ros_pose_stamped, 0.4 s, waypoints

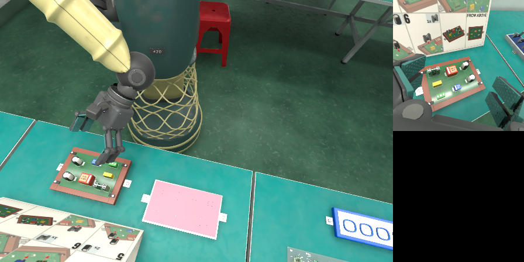R 618 -176 931, 45 -60 -66, -80 -60 0, 112. Camera 869 31 1429, -48 13 -87, 12 99 8
pose: {position: {x: 0.6178, y: -0.1764, z: 0.9309}, orientation: {x: 0.816, y: -0.407, z: 0.368, w: 0.183}}
gripper: {position: 0.1120}

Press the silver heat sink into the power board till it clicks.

pose: {position: {x: 0.6131, y: -0.1759, z: 0.9244}, orientation: {x: 0.828, y: -0.382, z: 0.373, w: 0.171}}
